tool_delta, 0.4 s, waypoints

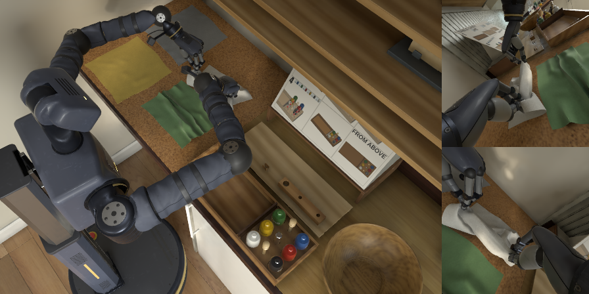R 9 1253 931, 1 100 1, 64 -2 77, 0, tips 15 39 125, 24 51 126, 8 50 126, -10 43 56, -22 42 51. L -96 1259 1080, 18 98 -11, -84 21 50, 0, tips 19 -52 120, 28 -58 127, 6 -49 123, -10 -43 56, -22 -42 51. Base. Camera 1332, 0 87 50, 100 0 0

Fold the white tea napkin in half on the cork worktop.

R491528502507499500500t503524490i496487494m497489494r500500500l501499500 L480494505495501506500t500478487i492520491m499510494r500501500l500500500 B500500500
